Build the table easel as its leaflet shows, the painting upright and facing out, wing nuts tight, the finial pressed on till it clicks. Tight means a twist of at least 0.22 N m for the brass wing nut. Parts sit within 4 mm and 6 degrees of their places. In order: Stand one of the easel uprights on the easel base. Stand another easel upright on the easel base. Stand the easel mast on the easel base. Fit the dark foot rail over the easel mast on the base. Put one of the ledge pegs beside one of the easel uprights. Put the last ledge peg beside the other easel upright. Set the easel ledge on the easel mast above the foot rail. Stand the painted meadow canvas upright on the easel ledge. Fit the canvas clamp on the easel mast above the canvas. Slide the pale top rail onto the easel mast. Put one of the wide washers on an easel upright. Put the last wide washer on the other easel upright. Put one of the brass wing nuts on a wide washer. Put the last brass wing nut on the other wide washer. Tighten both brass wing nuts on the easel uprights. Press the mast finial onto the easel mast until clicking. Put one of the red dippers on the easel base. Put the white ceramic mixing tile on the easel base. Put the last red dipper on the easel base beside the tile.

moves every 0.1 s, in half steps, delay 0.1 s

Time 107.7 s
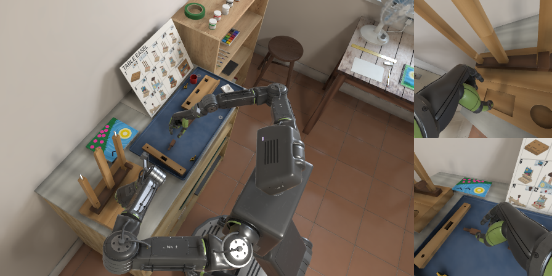C557 R489804449476582448410501544011t515528625i515565625m506544575r490540566l479539559e598756474 L448796362500600502596499527036t515488624i515419625m506456574r490460566l479461560e460723297

R502498500502498502500
hold
R500498498500500500500
hold
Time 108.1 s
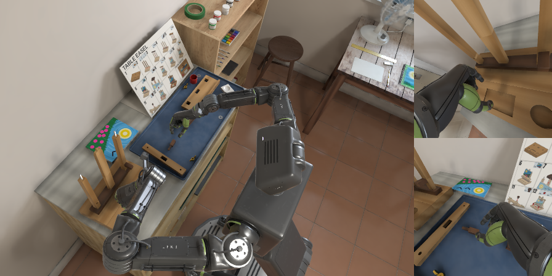C557 R489804449475582448410500543011t515528625i515565625m506544575r490540566l479539559e599756474 L448796362500600502596499527036t515488624i515419625m506456574r490460566l479461560e460723297

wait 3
R499496496
R499496494
hold
R502498498
hold
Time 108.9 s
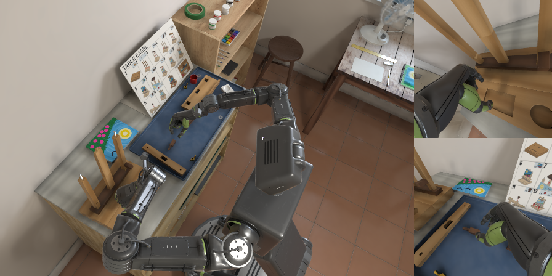C557 R489804449475582448410500543011t515528625i515565625m506544575r490540566l479539559e599756474 L448796362500600502596499527036t515488624i515419625m506456574r490460566l479461560e460723297

R500500498
R497506492
R494516487
R491526481
R489532477
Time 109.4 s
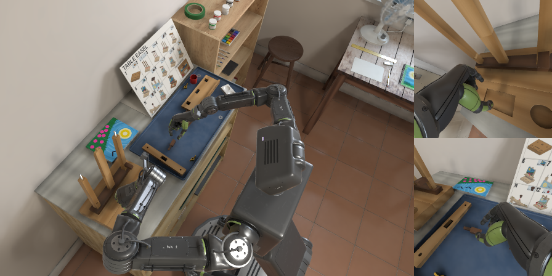C557 R488807446475582448410500543011t515528625i515565625m506544575r490540566l479539559e597758473 L448796362500600502596499527036t515488624i515419625m506456574r490460566l479461560e460723297

R491530481
R494524489
R499522494
R502516498500502500500
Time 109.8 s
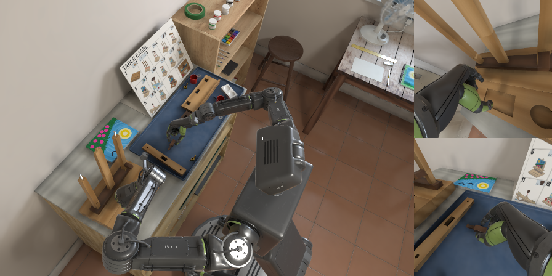C557 R486814444475582448410500543011t515528625i515565625m506544575r490540566l479539559e595762472 L448796362500600502596499527036t515488624i515419625m506456574r490460566l479461560e460723297

R502508498
hold
Rt499500500
Rt498500500
Rt498505500i500496501
Rt499505500
